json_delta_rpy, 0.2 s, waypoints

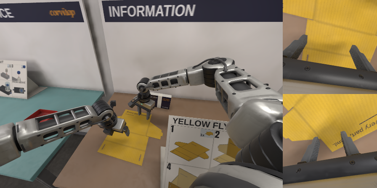R 474 -310 57, 1 -1 -100, 94 34 1, 50. L 455 -134 60, 20 -23 -95, -76 -65 0, 100. Base. Camera 113 -49 514, 69 -46 -56, -56 -83 0

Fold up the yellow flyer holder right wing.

{"right": {"position": {"x": -0.1, "y": 0.0, "z": -0.1}, "rotation": {"roll": 0.1, "pitch": 0.0, "yaw": 0.1}}, "left": {"position": {"x": -0.1, "y": -0.7, "z": -1.9}, "rotation": {"roll": -0.1, "pitch": -0.2, "yaw": -0.1}}}
